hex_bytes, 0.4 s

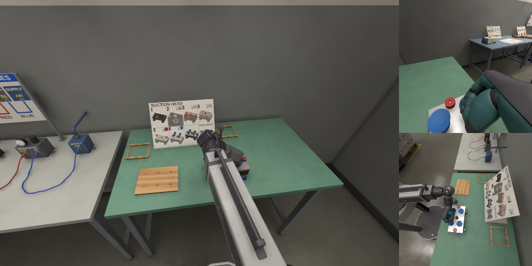R 199 617 562, 36 80 48, 80 0 -60, 0, tips 22 45 80, 17 53 120, 6 36 87, -9 32 78, -20 32 71. Base. Camera 1612, 0 63 77, 100 0 0

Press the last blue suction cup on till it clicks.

72085C88E800800800FFF80080080080080F80E800800800800800800800800800800800800
